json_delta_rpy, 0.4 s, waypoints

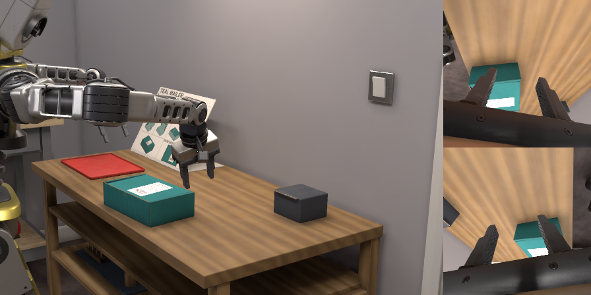R 457 -284 980, 24 34 -91, -97 -1 -26, 60. L 412 289 980, 22 -35 -91, 97 3 22, 60. Base. Camera -173 -1682 1423, 43 87 -23, 90 -44 1

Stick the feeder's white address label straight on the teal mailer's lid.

{"done": true}
